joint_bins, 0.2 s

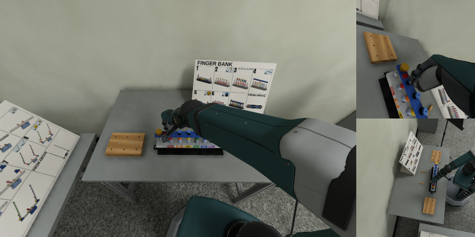R joints -54 -7 127 22 0, 305 359 954, 1 1 -100, 59 81 2, 0, tips 15 43 122, 24 51 124, 7 56 125. Torso joints 481. Base. Head 22 50. Camera 10 200 1428, 59 24 -77, 38 -93 0

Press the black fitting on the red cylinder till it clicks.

128 122 124 138 128 0 128 128 128 128 128 128 128 128 128 128 128 128 128 128 128
